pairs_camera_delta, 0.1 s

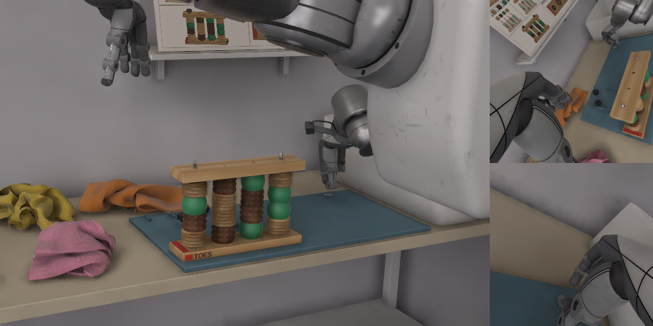R 183 49 1640, -4 95 32, -9 -32 94, 9, tips 17 33 122, 18 69 124, 6 47 80, -11 43 72. L -183 -140 1146, -3 97 25, -21 24 -95, 104, tips 9 10 133, 25 -112 135, 6 -113 135, -11 -113 131. Base. Camera 1288, 3 -97 -25

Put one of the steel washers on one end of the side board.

R: position x=+0 y=+2 z=+1 grip=-1 thumb thumb_x=-1 thumb_y=+0 thumb_z=+0 index index_x=+0 index_y=+0 index_z=+0 middle middle_x=+0 middle_y=+0 middle_z=+0 ring ring_x=+0 ring_y=+0 ring_z=+0 | L: position x=+0 y=+0 z=+0 | base forward=+0 left=+0 turn_left=+0.0
